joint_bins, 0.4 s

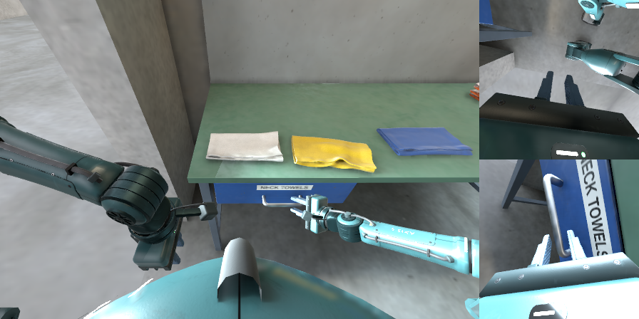R joints 37 55 -84 95 -28 -13 20, 478 -204 686, 68 46 -57, 64 1 77, 32. L joints 101 41 -115 144 80 -73 12, 252 133 874, 0 -1 -100, -100 1 0, 24. Torso joints 360. Base. Head 0 45. Camera 111 0 1290, 71 0 -71, 0 -100 0

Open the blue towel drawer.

125 127 132 127 124 129 129 47 128 128 128 128 128 128 128 55 128 128 128 128 128 128
